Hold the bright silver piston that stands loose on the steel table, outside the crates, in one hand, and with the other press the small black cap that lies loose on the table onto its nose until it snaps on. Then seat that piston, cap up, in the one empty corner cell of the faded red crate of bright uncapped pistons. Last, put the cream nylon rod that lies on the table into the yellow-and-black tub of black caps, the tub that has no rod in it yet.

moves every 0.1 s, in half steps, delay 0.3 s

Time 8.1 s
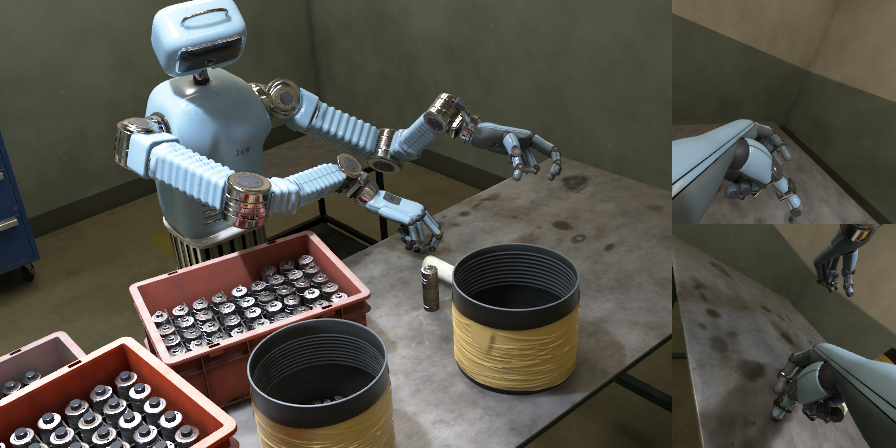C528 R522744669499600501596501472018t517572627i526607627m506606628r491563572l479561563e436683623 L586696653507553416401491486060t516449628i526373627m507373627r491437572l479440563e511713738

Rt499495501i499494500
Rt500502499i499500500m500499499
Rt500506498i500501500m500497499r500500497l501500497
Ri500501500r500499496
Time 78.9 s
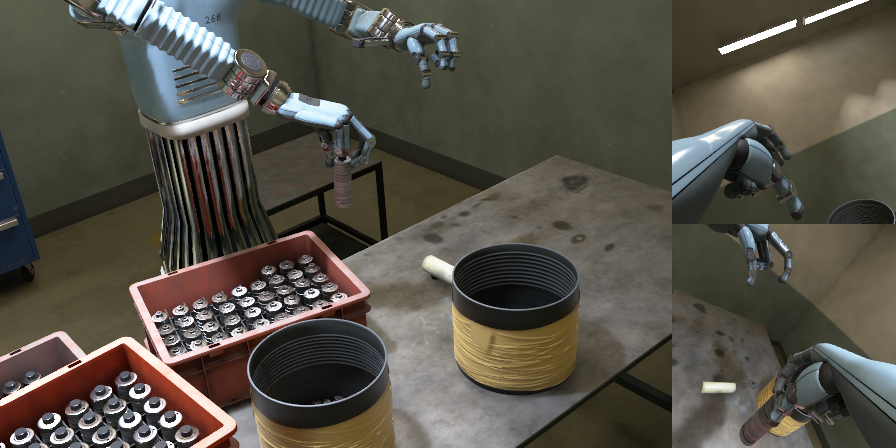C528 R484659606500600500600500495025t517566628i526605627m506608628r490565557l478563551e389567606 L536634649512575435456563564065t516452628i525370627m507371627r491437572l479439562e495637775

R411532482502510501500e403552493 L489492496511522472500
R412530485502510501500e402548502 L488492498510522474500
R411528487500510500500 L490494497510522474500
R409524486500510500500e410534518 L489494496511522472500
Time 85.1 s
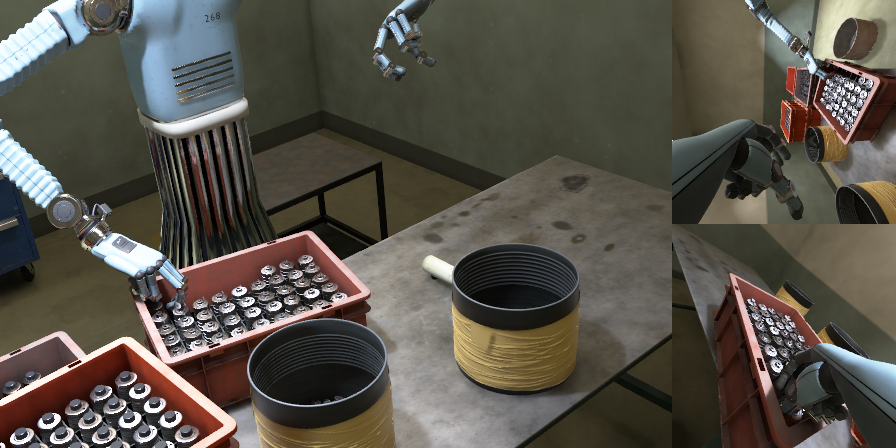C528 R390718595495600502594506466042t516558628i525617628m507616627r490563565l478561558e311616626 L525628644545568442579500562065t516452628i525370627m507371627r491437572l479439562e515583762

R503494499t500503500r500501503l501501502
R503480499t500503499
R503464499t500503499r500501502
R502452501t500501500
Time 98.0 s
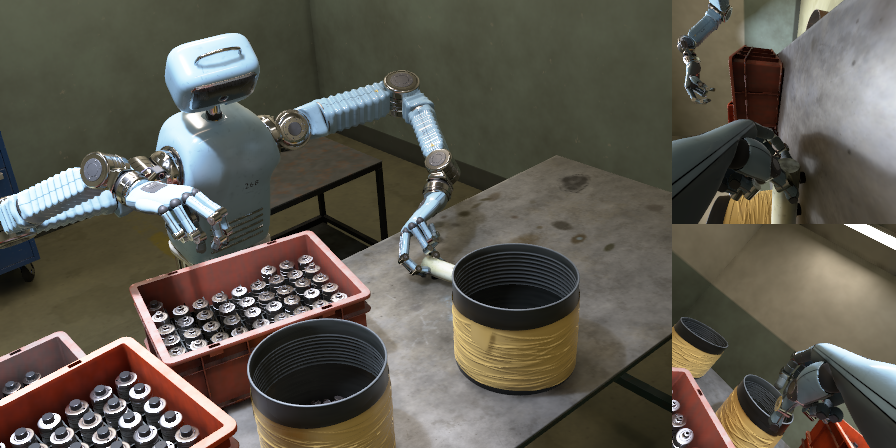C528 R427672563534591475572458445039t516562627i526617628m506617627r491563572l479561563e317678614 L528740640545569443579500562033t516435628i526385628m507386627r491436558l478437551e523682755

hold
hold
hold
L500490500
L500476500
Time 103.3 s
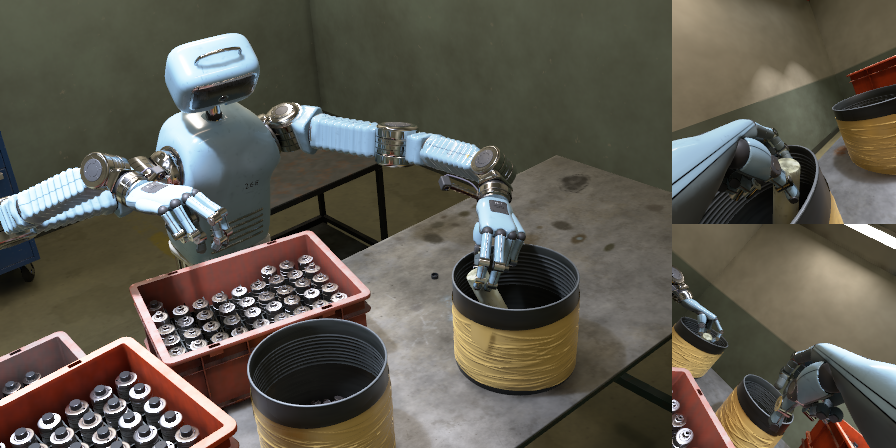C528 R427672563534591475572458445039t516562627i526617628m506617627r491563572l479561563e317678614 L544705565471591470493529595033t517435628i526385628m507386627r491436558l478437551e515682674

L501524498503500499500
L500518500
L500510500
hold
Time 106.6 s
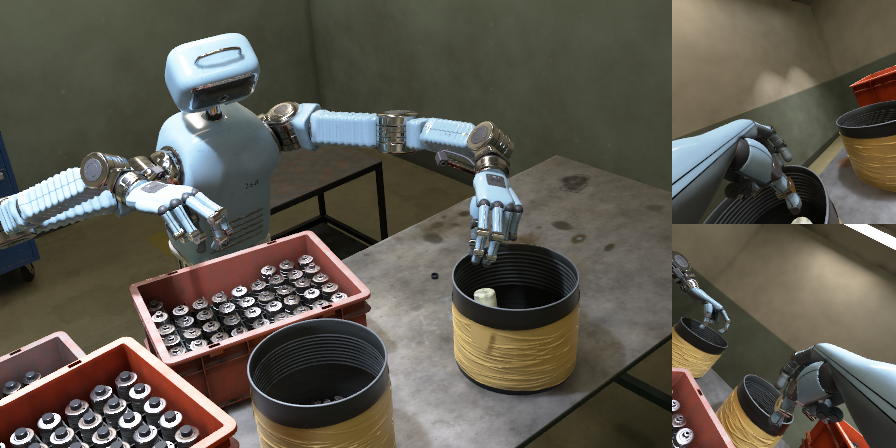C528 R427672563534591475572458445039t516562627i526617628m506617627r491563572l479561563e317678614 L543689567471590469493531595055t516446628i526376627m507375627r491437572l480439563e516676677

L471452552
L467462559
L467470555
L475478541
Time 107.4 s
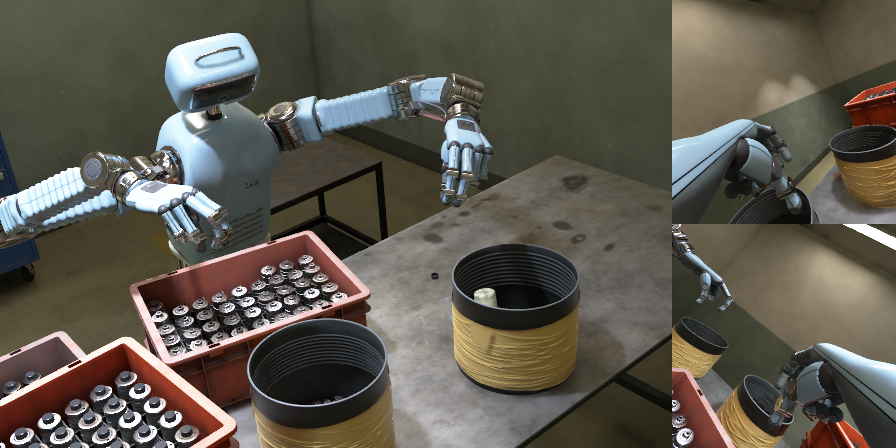C528 R427672564534591475573458445039t516562627i526617628m506617627r491563572l479561563e317678614 L533669584471590467491532594055t516446628i526376627m507375627r491437572l480439563e525665702

hold
hold
hold
L500500500
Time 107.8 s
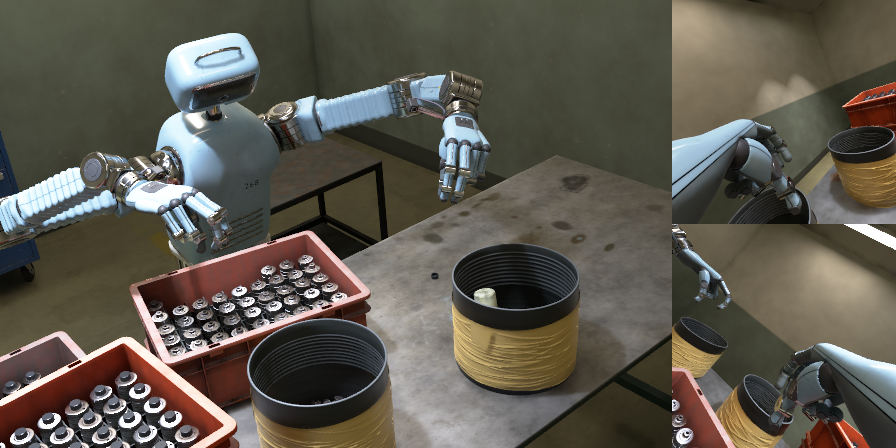C528 R427672563534591475572458445039t516562627i526617628m506617627r491563572l479561563e317678614 L532669585471590467492532594055t516446628i526376627m507375627r491437572l480439563e526665703

hold
hold
hold
hold
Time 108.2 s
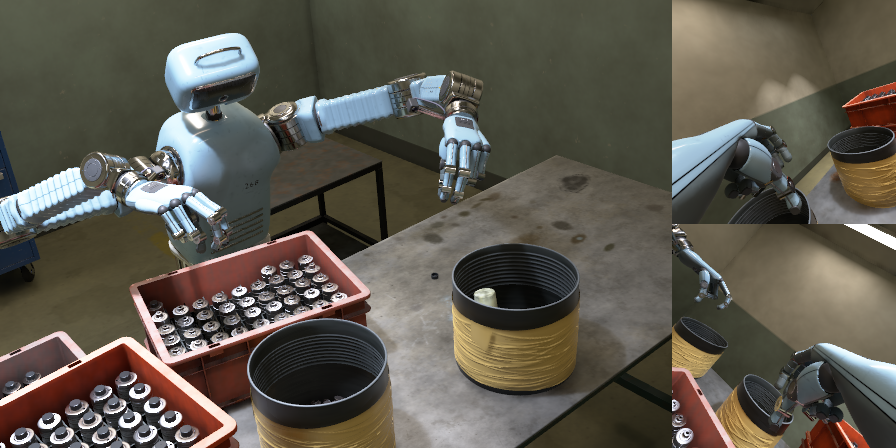C528 R427672563534591475572458445039t516562627i526617628m506617627r491563572l479561563e317678614 L532669585471590467492532594055t516446628i526376627m507375627r491437572l480439563e526665703

hold
hold
hold
hold
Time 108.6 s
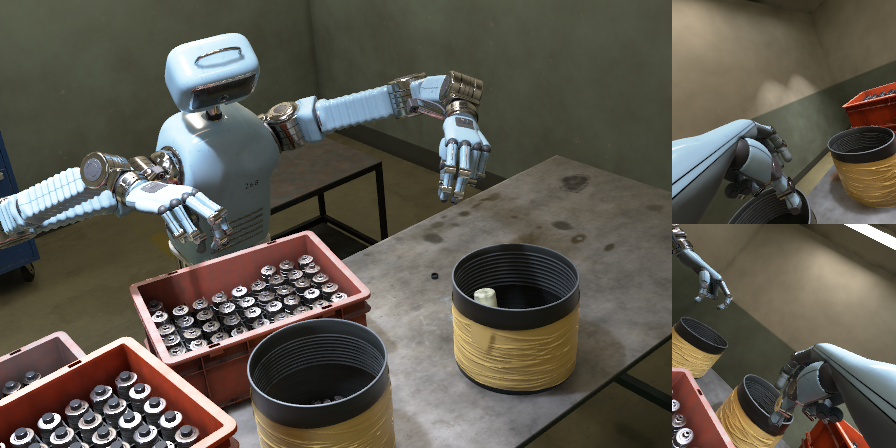C528 R427672563534591475572458445039t516562627i526617628m506617627r491563572l479561563e317678614 L533669585471590467492532594055t516446628i526376627m507375627r491437572l480439563e526665703

done
